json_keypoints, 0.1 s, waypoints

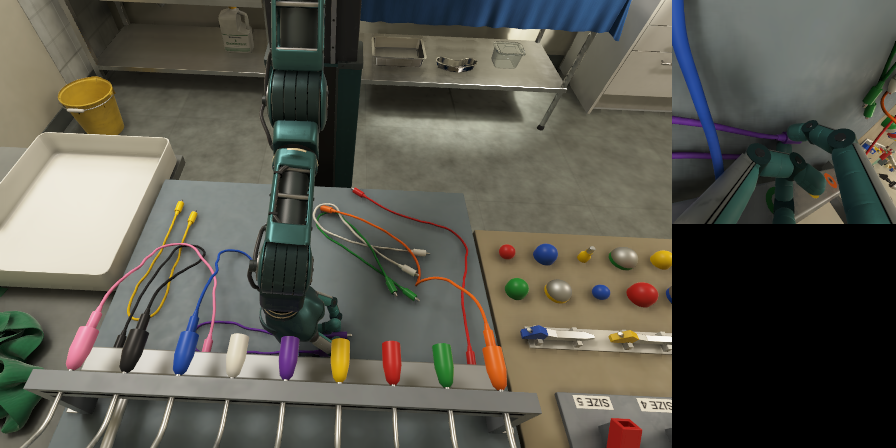R 522 70 870, -4 54 -84, -7 84 54, 21, tips 0 30 106, 11 7 149, -12 7 149. Base. Camera 780 68 1526, -61 0 -79, -3 100 3
{"arm": {"points": [527.4, 5.4, 970.8, 523.5, 52.5, 858.6, 520.7, 87.2, 880.9], "thumb": [0.0, 30.3, 106.3], "index": [11.4, 6.6, 149.0], "middle": [-11.7, 6.7, 149.5]}, "base": [0.0, 0.0, 0.000]}

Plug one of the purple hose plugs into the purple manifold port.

{"arm": {"points": [500.5, -5.7, 1013.4, 502.5, 54.5, 908.0, 501.8, 84.0, 931.5], "thumb": [0.0, 29.6, 106.6], "index": [-9.4, -5.3, 133.8], "middle": [9.1, -5.1, 134.3]}, "base": [-0.2, 0.0, 0.000]}
